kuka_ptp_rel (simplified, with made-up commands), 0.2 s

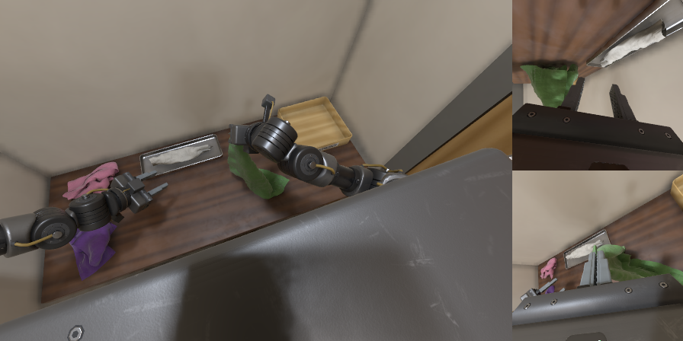R joints 19 23 -51 129 18 -84 55, 499 -108 294, 72 20 -67, -9 -92 -37, 2. L joints 62 47 -120 101 14 -12 44, 506 175 156, 50 -64 -58, 86 41 29, 45. Torso joints 943. Base. Camera 108 -21 819, 43 -16 -89, -34 -94 0

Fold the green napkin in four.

R: PTP_REL {A1 -0.50, A2 -2.63, A3 2.25, A4 1.02, A5 2.84, A6 -0.89, A7 2.14}
R: GRIP(3.2)
L: PTP_REL {A1 -1.24, A2 0.88, A3 0.30, A4 -0.47, A5 1.46, A6 3.31, A7 0.45}
